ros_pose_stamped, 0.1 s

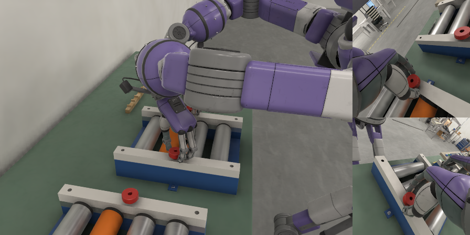R 474 -122 899, 0 0 -100, -52 86 0, 36, tips 15 21 125, 24 72 125, 6 73 125, -10 42 62. L 476 107 898, 0 0 -100, 81 -59 0, 37, tips 15 -21 124, 24 -73 125, 7 -73 126, -10 -41 64. Base. Camera 357 684 1345, 17 -84 -51, -98 -21 1
right_pose: {position: {x: 0.4736, y: -0.1217, z: 0.8987}, orientation: {x: 0.267, y: -0.964, z: 0.000, w: 0.001}}
right_gripper: {position: 0.0365}
right_thumb: {thumb_x: 0.0151, thumb_y: 0.0208, thumb_z: 0.1246}
right_index: {index_x: 0.0240, index_y: 0.0720, index_z: 0.1251}
right_middle: {middle_x: 0.0062, middle_y: 0.0726, middle_z: 0.1250}
right_ring: {ring_x: -0.0099, ring_y: 0.0416, ring_z: 0.0616}
left_pose: {position: {x: 0.4756, y: 0.1066, z: 0.8984}, orientation: {x: 0.892, y: 0.452, z: 0.001, w: 0.000}}
left_gripper: {position: 0.0370}
left_thumb: {thumb_x: 0.0153, thumb_y: -0.0207, thumb_z: 0.1244}
left_index: {index_x: 0.0240, index_y: -0.0726, index_z: 0.1251}
left_middle: {middle_x: 0.0066, middle_y: -0.0727, middle_z: 0.1255}
left_ring: {ring_x: -0.0098, ring_y: -0.0408, ring_z: 0.0637}
base: {forward: 0.0000, left: 0.0000, turn_left: 0.000}

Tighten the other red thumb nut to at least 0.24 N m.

right_pose: {position: {x: 0.4743, y: -0.1218, z: 0.8985}, orientation: {x: 0.454, y: -0.891, z: 0.001, w: 0.001}}
right_gripper: {position: 0.0374}
right_thumb: {thumb_x: 0.0147, thumb_y: 0.0205, thumb_z: 0.1246}
right_index: {index_x: 0.0240, index_y: 0.0728, index_z: 0.1251}
right_middle: {middle_x: 0.0062, middle_y: 0.0729, middle_z: 0.1250}
right_ring: {ring_x: -0.0099, ring_y: 0.0406, ring_z: 0.0656}
left_pose: {position: {x: 0.4758, y: 0.1076, z: 0.8984}, orientation: {x: 0.784, y: 0.621, z: 0.001, w: 0.000}}
left_gripper: {position: 0.0372}
left_thumb: {thumb_x: 0.0150, thumb_y: -0.0211, thumb_z: 0.1245}
left_index: {index_x: 0.0241, index_y: -0.0723, index_z: 0.1251}
left_middle: {middle_x: 0.0066, middle_y: -0.0728, middle_z: 0.1255}
left_ring: {ring_x: -0.0098, ring_y: -0.0402, ring_z: 0.0656}
base: {forward: 0.0001, left: 0.0001, turn_left: 0.000}
